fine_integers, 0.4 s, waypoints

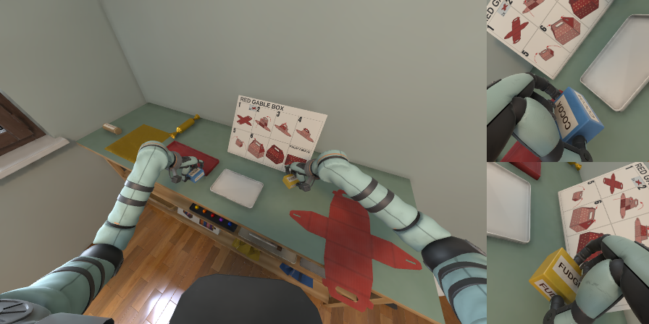R 491 -151 122, 1 0 -100, 87 50 1, 27, tips 14 13 91, 14 65 91, 5 39 53. L 492 233 122, 0 1 -100, -86 51 0, 32, tips 13 -11 91, 13 -73 97, 5 -38 53. Base. Head 4 44. Camera 105 7 627, 68 6 -73, 8 -100 0
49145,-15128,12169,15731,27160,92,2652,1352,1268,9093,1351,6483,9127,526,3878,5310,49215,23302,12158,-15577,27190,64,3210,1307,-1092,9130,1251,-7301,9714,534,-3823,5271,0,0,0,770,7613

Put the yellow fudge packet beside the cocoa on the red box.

49082,-15101,12232,15726,27152,-28,1205,1383,1910,8993,1422,5962,8992,524,3877,5295,49213,23364,12150,-15578,27192,55,1722,1319,-1610,9048,1384,-6527,9714,536,-3825,5262,-1769,-5011,-507,774,7611
